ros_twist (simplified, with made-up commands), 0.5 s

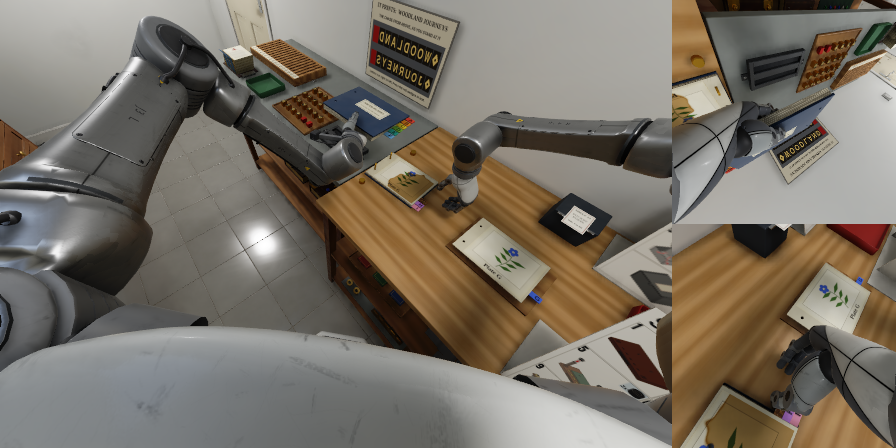R 652 -267 948, 45 28 -85, -51 -71 -50, 35, tips 14 25 134, 25 77 136, 7 75 135, -12 77 131. L 768 44 1147, 87 -15 47, -47 1 88, 30, tips 26 -86 118, 33 -127 126, 6 -135 133, -21 -128 127. Base. Head 9 57. Camera 127 10 1512, 53 9 -84, 16 -99 0

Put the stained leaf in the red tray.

right_twist: {linear: {x: 0.038, y: 0.051, z: -0.066}, angular: {x: 0.00, y: 0.01, z: -0.01}}
right_gripper: {position: 0.034}
right_thumb: {thumb_x: 0.000, thumb_y: 0.002, thumb_z: 0.000}
right_index: {index_x: -0.001, index_y: -0.002, index_z: -0.001}
right_middle: {middle_x: 0.000, middle_y: 0.000, middle_z: 0.000}
right_ring: {ring_x: 0.000, ring_y: 0.000, ring_z: 0.000}
left_twist: {linear: {x: 0.001, y: 0.000, z: 0.001}, angular: {x: 0.00, y: 0.00, z: 0.00}}
left_gripper: {position: 0.014}
left_thumb: {thumb_x: 0.000, thumb_y: 0.000, thumb_z: 0.000}
left_index: {index_x: 0.000, index_y: 0.000, index_z: 0.000}
left_middle: {middle_x: 0.000, middle_y: 0.000, middle_z: 0.000}
left_ring: {ring_x: 0.000, ring_y: 0.000, ring_z: 0.000}
cmd_vel: {linear: {x: 0.000, y: 0.000}, angular: {z: 0.000}}
head: {pan: 0.00, tilt: 0.00}
